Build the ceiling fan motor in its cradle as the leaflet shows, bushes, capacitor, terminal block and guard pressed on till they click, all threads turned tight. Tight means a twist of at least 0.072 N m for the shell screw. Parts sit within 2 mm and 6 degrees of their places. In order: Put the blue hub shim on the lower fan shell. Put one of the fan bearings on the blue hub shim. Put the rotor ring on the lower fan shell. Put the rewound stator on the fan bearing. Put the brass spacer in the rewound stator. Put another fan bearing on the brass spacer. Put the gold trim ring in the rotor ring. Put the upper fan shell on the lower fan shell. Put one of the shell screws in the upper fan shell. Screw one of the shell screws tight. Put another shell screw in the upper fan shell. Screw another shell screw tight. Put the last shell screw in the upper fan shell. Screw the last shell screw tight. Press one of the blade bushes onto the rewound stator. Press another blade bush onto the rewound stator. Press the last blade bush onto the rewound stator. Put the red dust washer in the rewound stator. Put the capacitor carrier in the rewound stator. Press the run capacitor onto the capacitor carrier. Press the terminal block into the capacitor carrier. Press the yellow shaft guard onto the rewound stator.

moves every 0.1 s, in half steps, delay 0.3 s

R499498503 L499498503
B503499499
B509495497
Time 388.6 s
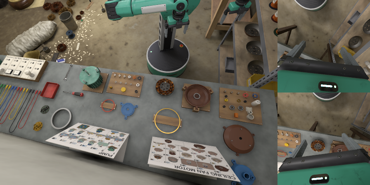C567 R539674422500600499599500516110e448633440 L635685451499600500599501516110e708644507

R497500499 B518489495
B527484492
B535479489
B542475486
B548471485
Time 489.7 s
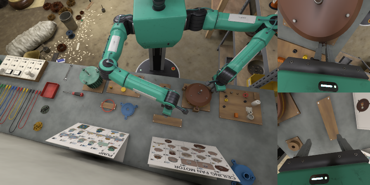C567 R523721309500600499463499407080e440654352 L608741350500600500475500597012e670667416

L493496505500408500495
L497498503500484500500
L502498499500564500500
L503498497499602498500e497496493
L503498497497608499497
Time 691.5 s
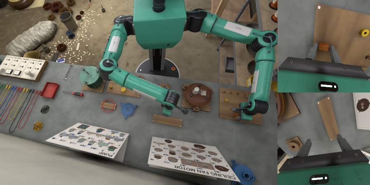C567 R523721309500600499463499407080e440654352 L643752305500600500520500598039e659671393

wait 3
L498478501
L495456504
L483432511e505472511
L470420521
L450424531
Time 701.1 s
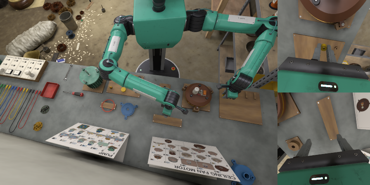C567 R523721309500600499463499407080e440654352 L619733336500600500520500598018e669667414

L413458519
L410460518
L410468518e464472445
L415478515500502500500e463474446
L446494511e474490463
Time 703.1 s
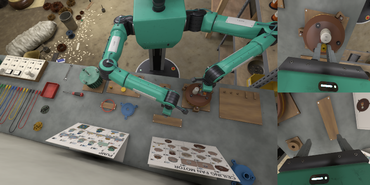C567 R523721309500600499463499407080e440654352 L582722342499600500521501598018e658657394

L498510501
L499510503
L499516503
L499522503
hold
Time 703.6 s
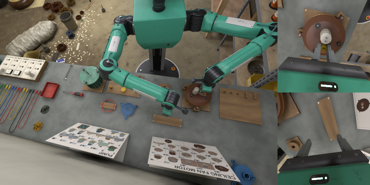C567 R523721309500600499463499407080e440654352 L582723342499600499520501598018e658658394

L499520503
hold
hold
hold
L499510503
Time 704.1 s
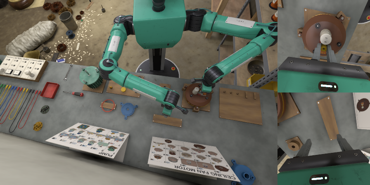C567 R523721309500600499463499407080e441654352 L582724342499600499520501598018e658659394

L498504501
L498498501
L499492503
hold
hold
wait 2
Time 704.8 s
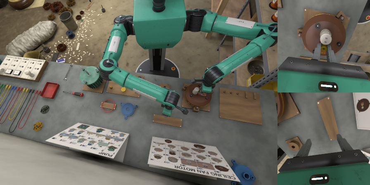C567 R523721309500600499463499407080e440654352 L582724342499600500520500598018e658659394

L496494502
L496496502500500500510
L498496501500500500509
hold
hold
L499494503
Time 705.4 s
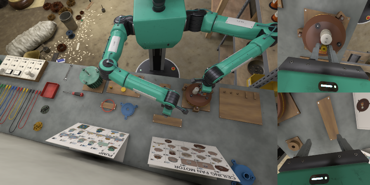C567 R523721309500600499463499407080e440654352 L582724342499600500520501598027e658659394

L499472503
L501446502
L519426494e503474514
L542422487
L570444480
L589474474499500498540
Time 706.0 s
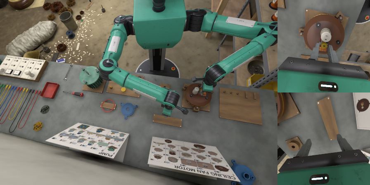C567 R523721309500600499463499407080e440654352 L582716342499600500521501598027e659655396

L598498470501500497540
L597514468501500497540e520516533
L595526469499500498523e516516528
L593532473e514520524
L581538477e508516514
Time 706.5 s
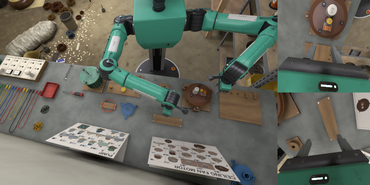C567 R523721309500600499463499407080e440654352 L602707336499600500521500598057e664657404

L568542481e506518508
L544536486e503516503
L524530495e498506496
L508516499e498502496
hold
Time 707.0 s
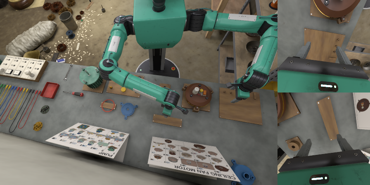C567 R523721309500600499463499407080e440654352 L627718328499600500521500598080e668662411

hold
hold
hold
hold
hold
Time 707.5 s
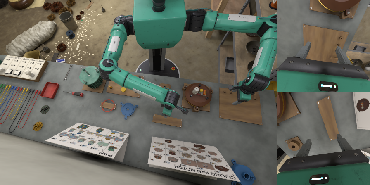C567 R523721309500600499463499407080e440654352 L629721327500600500521500598080e668663412

hold
hold
hold
hold
hold
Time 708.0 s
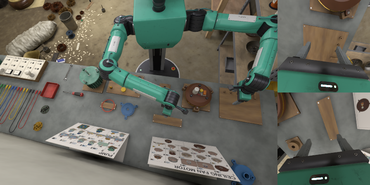C567 R523721309500600499463499407080e440654352 L629721327500600500521500598080e668663412

hold
hold
hold
hold
hold
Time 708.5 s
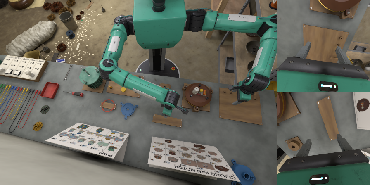C567 R523721309500600499463499407080e440654352 L629721327500600500521500598080e668663412

done
